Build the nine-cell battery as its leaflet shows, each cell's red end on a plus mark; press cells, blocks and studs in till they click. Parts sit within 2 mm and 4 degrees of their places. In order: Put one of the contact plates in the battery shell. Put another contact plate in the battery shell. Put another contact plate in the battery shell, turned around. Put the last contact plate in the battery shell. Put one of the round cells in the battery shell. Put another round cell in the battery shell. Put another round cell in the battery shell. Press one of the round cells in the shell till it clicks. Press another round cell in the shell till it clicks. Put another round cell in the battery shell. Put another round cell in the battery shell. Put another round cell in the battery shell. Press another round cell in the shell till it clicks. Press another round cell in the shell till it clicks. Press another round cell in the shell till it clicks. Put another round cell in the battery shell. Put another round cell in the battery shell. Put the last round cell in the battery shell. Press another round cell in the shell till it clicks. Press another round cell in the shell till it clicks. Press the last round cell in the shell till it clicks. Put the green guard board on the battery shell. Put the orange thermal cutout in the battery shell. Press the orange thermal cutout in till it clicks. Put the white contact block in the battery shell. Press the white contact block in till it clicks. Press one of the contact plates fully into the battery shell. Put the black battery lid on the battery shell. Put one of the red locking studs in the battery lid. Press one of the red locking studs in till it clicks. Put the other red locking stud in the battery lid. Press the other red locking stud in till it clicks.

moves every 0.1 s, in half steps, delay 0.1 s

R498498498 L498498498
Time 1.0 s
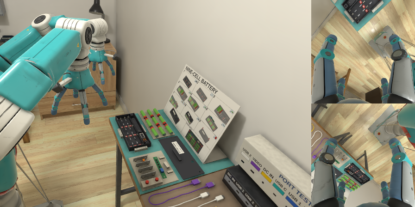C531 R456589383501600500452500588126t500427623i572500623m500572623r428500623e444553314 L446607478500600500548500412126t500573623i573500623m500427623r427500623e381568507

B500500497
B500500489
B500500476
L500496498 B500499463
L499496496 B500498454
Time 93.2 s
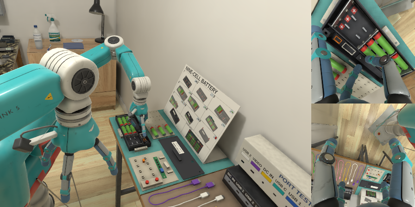C531 R472589328501600500505500600126t500427623i572500623m500572623r428500623e425553275 L502657457500600500408500460021t500518623i594500610m500484623r405500609e460587514

L577500504
L564502502
L548502502
L533504503
L517502502
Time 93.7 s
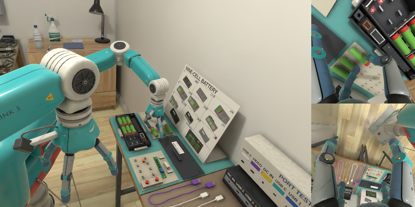C531 R472589328501600500505500600126t500427623i572500623m500572623r428500623e425553275 L518658457500600500408500460024t500518623i596500609m500481623r404500609e467590508

hold
hold
hold
L498520498
L498540498
L498538498
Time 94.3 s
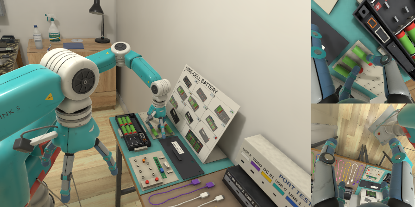C531 R472589328501600500505500600126t500427623i572500623m500572623r428500623e425553275 L518661457500600500408500460024t500518623i596500608m500481623r404500609e468592507

L500522500
hold
L498500500
hold
hold
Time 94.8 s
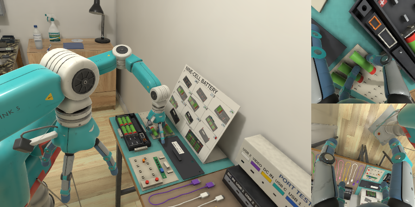C531 R472589328501600500505500600126t500427623i572500623m500572623r428500623e425553275 L519665457500600500408500460023t500518623i596500608m500482623r404500609e469594507

Lt500495500m500504500
Lm500505500
Lt500495500
Lm500503500
Lt500496498i499500501m500505498r501500501
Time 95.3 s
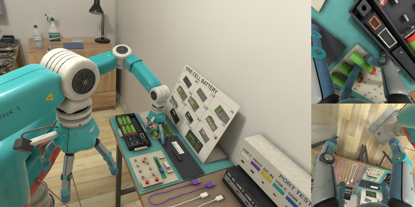C531 R472589328501600500505500600126t500427623i572500623m500572623r428500623e425553275 L519666457500600500408500460016t500514624i596500608m500485624r404500609e469594507

Lt500493496i496500503m500510495r504500504
Lt500492495i495500504m500512493r505500504
L498494500t500491496i495500504m500513494r506500505
L498492500t500492496i495500504m500512494r506500505
L498482500i495500504r504500503e498488498
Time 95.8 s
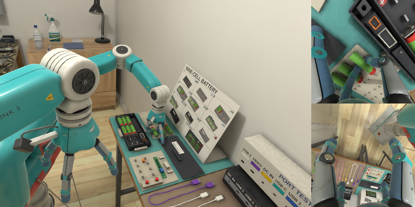C531 R472589328501600500505500600126t500427623i572500623m500572623r428500623e425553275 L518665458500600500408500460014t500513623i591500613m500486623r411500615e469594507

L498474498500498500500i494500504e497482497
L492466493500484500500i494500504r502500502
L486464491502466498500i494500503
L479470486502446498500i494500503
L476482483503430497500i494500503r502500501
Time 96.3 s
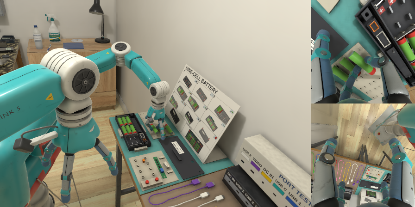C531 R472589328501600500505500600126t500427623i572500623m500572623r428500623e425553275 L517659456501600500414501449014t500513623i583500618m500486623r415500618e467590507

L476490483503424497500
L476494485503422497500i496500502r503500501
L479496486504422499500i497500502r503500502e502484489
L479498486504422499500r504500502e503480485
L480496484504422499500
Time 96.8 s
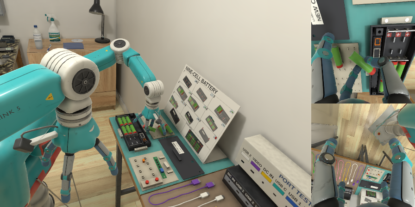C531 R472589328501600500505500600126t500427623i572500623m500572623r428500623e425553275 L511657452501600504467504406014t500513623i577500621m500486623r418500619e467586505

L481496486504420499500
L481498488504422499500
L481498488504422501500r502500501
L481496486504422501500
L481496488502422502500e503486485
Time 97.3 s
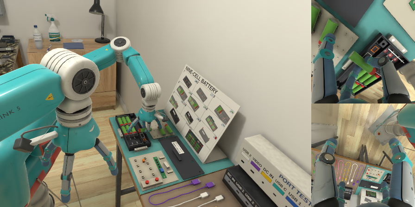C531 R472589328501600500505500600126t500427623i572500623m500572623r428500623e425553275 L506657448496600507546508411014t500513623i576500622m500486623r422500621e469582501

L481498488503422503500
L481496488503422503500
L481498486503422503500
L481498486503422503500
L479498486501422504500
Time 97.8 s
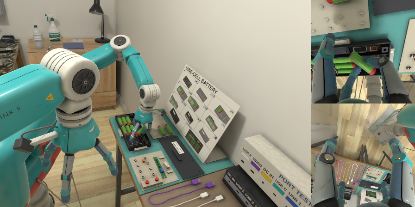C531 R472589328501600500505500600126t500427623i572500623m500572623r428500623e425553275 L500657444489599504593512465014t500513623i576500622m500486623r423500622e469580499

L477498487500422502500e492486502
L474502485501422504500e492484500
L471504482501426504500
L471506482500448502500
L474506483498474500500
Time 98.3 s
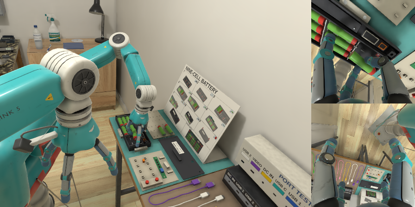C531 R472589328501600500505500600126t500427623i572500623m500572623r428500623e425553275 L494658440486599495593515533014t500513623i576500622m500486623r423500622e467577499

L483504489498490500500
hold
hold
hold
L500506498
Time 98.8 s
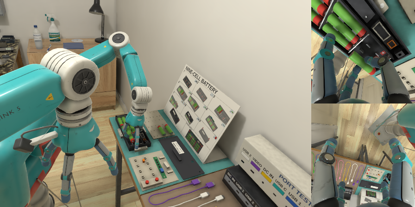C531 R472589328501600500505500600126t500427623i572500623m500572623r428500623e425553275 L491660438486599493590516540014t500513623i576500622m500486623r423500622e467577499

L501514496
L502516498
L500512500
L498506500
L498502500
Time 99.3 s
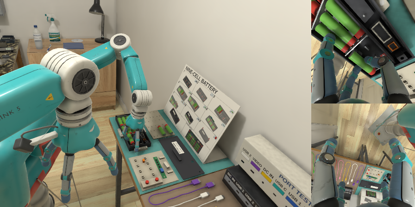C531 R472589328501600500505500600126t500427623i572500623m500572623r428500623e425553275 L492663437486599493590516540014t500513623i576500622m500486623r423500622e469579498

L497500505
L497500507
L497498505
hold
hold
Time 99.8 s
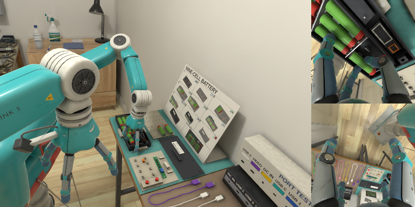C531 R472589328501600500505500600126t500427623i572500623m500572623r428500623e425553275 L492664438486599493590516540013t500513623i576500622m500486623r423500622e468579499

L498498500t500496498m500506497
L498498498t500501500m500501500
L500496498t500501500m500498500
L500494498t500502500m500497500
L500486498t500502499m500496500
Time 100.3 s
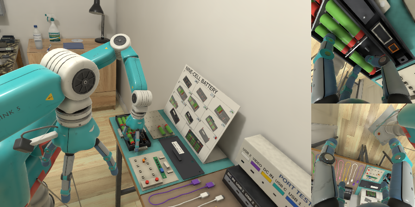C531 R472589328501600500505500600126t500427623i572500623m500572623r428500623e425553275 L492663438486599494590516540017t500515623i576500622m500485623r423500622e469579498

L500478502
L517468513502500498500t500502500i507500496r494500497
L536464525i512500493r489500493
L560474540503500493500i514500491r489500493
L579490552506500489500i511500493r489500492
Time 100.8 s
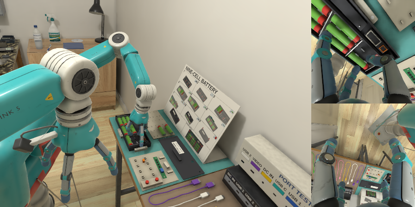C531 R472589328501600500505500600126t500427623i572500623m500572623r428500623e425553275 L497657441487599494591514540022t500517623i584500618m500482623r416500618e467577500

L587498559507500486500i509500494r491500493
L587498559505500487500i506500495r493500495
L579498554506500489500i504500497e509512496
L572500548504500491500i502500498r497500498e512512491
L555504535503500493500i503500497e511514494
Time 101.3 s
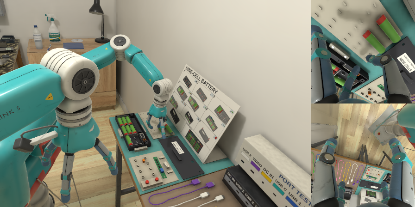C531 R472589328501600500505500600126t500427623i572500623m500572623r428500623e425553275 L522657458498600499592502540023t500518623i594500611m500482623r404500609e469581500

L536506525e509512494
L518502515i503500497
hold
hold
hold
L500518500
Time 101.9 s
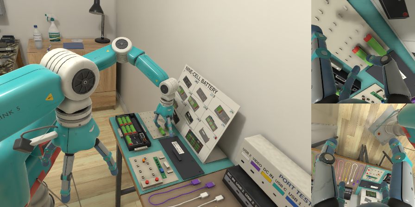C531 R472589328501600500505500600126t500427623i572500623m500572623r428500623e425553275 L527658462500600500592500540023t500518623i594500611m500482623r404500608e470583500

L500538500
L500536500
L498520498
L498508498
hold
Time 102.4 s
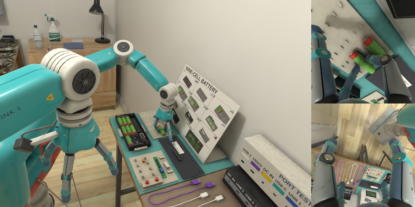C531 R472589328501600500505500600126t500427623i572500623m500572623r428500623e425553275 L528665461500600500592500540023t500518623i594500611m500482623r404500608e472586499

hold
hold
Lt500496500i502500498m500504500
Lt500495500
Lt500495500m500505500
Lt500498500
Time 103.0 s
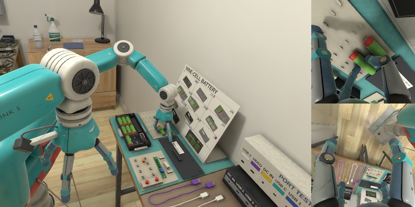C531 R472589328501600500505500600126t500427623i572500623m500572623r428500623e425553275 L528665462500600500592500540017t500514623i593500611m500484623r404500608e472586499

Lt500497498m500505497r501500501
Lt500493496i500500499m500510494r503500503
Lt500492496i497500503m500511494r506500505
L498494500t500492496i495500504r507500505
L498490500i496500503r506500504
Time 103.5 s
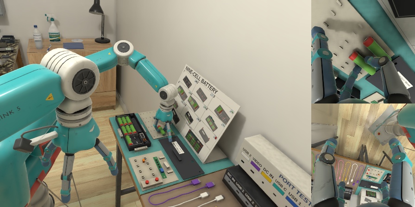C531 R472589328501600500505500600126t500427623i572500623m500572623r428500623e425553275 L528665462500600500592500540014t500513623i590500614m500486622r409500613e471586499

L498482500i496500503r505500504
L498476498500502500500i497500502r506500504
L490466494500514500500
L483462487500532500500
L476470485500554500500i498500501r505500503
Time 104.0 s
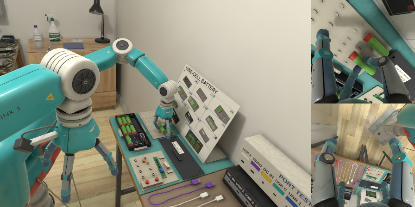C531 R472589328501600500505500600126t500427623i572500623m500572623r428500623e425553275 L526660461500600500594500533014t500513623i585500617m500486622r417500618e470584500

L474484483498570502500
L474494483499576504500i497500502r504500502
L474496483500578502500i496500502e500498500
L476496485500578502500
L478494484500578502500i498500501r502500501
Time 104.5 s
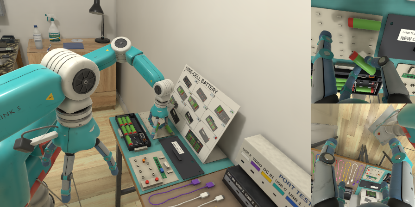C531 R472589328501600500505500600126t500427623i572500623m500572623r428500623e425553275 L519657456498600501592502460014t500513623i580500620m500486622r422500621e469583501

L479498486500578502500i498500501r502500501
L479498486500578502500
L479496486500578502500
L476496485502578502500e500496498
L479498486502578502500i498500501r501500500
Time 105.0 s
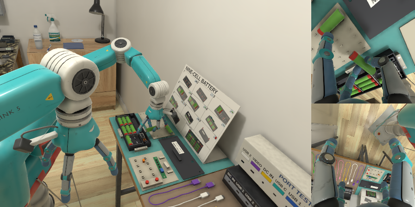C531 R472589328501600500505500600126t500427623i572500623m500572623r428500623e425553275 L514657452498600504542505409014t500513623i579500621m500486622r424500622e469584502

L478498484502580502500
L479498486500578500500
L479496486500578500500
L477496487502578500500
L476496485502578500500e498496500
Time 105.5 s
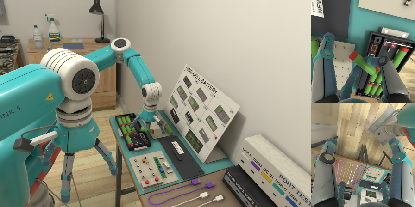C531 R472589328501600500505500600126t500427623i572500623m500572623r428500623e425553275 L509657448502600506476506403014t500513623i577500621m500486622r425500622e469585503

L476498485502578500500e498496500
L474498483502578498500e498502502
L471502482500578498500e497502505
L471504480500574500500
L471506480502550500500
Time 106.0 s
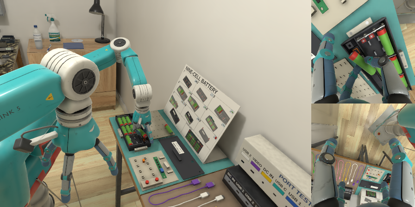C531 R472589328501600500505500600126t500427623i572500623m500572623r428500623e425553275 L502658443507600504414508450014t500513623i577500621m500486622r425500622e468584504

L471508482500524500500
L481504490500508500500
L493500497500502500500
hold
hold
L498506498
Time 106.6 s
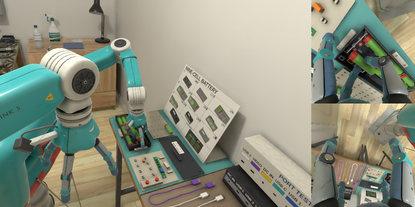C531 R472589328501600500505500600126t500427623i572500623m500572623r428500623e425553275 L498660441508600504409509460014t500513623i577500621m500486622r425500622e469585503

L497514497
L498516498
L498512500
L498506500
L498502500
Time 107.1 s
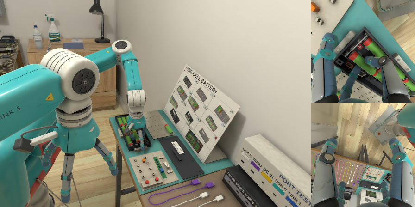C531 R472589328501600500505500600126t500427623i572500623m500572623r428500623e425553275 L498663440508600504409509460014t500513623i577500621m500486622r425500622e470587503

L498500502
L497498507
hold
L497498503
hold
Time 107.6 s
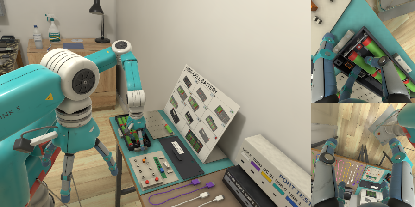C531 R472589328501600500505500600126t500427623i572500623m500572623r428500623e425553275 L498664441508600504409509460014t500513623i577500621m500486622r425500622e469587503

hold
L498498500t500494497m500507497
L500498500t500498499m500503499
L500496498t500501500m500499500
L500494498t500502500m500498500
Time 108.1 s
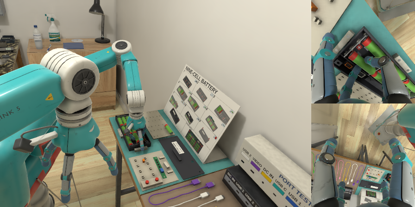C531 R472589328501600500505500600126t500427623i572500623m500572623r428500623e425553275 L498664441508600504409509460015t500513623i577500621m500485623r424500622e470587503

L500486498t500503500m500498500
L500478502t500502500
L512470510t500502500i505500497r494500497
L529466520t500502500i511500494r488500493
L552474534498500502500i514500491m500499500r486500492
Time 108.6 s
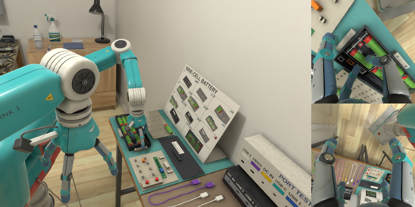C531 R472589328501600500505500600126t500427623i572500623m500572623r428500623e425553275 L500659442508600504409509460020t500517623i580500620m500483623r422500620e468585504

L571488544497500505500i512500491r487500492
L579498550497500505500i507500494r490500493e503514503
L579498550499500504500i506500495e507512496
L579498550499500504500r497500497e512516491
L577498551497500505500i505500496e517520486
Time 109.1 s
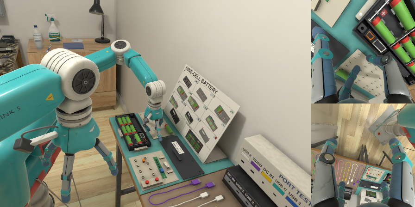C531 R472589328501600500505500600126t500427623i572500623m500572623r428500623e425553275 L519657454503600501409504460022t500518623i592500612m500482623r405500610e469589504

L570500548499500504500
L560500540498500502500i502500498r497500497
L545502529r497500497
L529504520
L514502509502500500500
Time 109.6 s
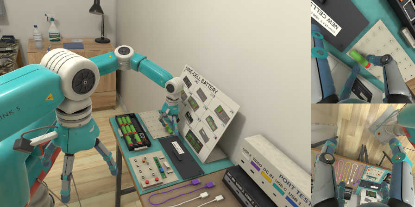C531 R472589328501600500505500600126t500427623i572500623m500572623r428500623e425553275 L536658465500600499409500460022t500518623i596500609m500482623r407500611e473594500

hold
hold
hold
L498518500
L496536501
